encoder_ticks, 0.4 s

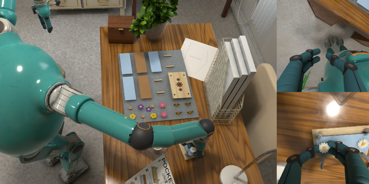R joints 56 104 -62 70 -65 66 99, 397 -675 37, 0 -1 -100, 48 88 -1, 22, tips 0 -18 145, 12 20 146, -12 21 146. L joints 132 74 -52 137 -43 100 -3, 253 149 321, 0 1 -100, -26 -97 0, 14, tips 0 16 146, 12 -14 147, -12 -14 147. Torso joints 397. Base. Camera -173 -789 1271, 42 35 -84, 70 -71 5
2683,3233,1347,2841,1305,2796,3170,22,0,-18,145,12,20,146,-12,21,146,3553,2891,1460,3607,1560,3180,2011,14,0,16,146,12,-14,147,-12,-14,147,397,0,0,2048

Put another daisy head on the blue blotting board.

2682,3233,1347,2842,1304,2794,3170,25,0,-20,145,12,22,146,-12,24,147,3553,2891,1460,3607,1560,3180,2011,14,0,17,146,12,-15,146,-12,-15,146,397,0,0,2048
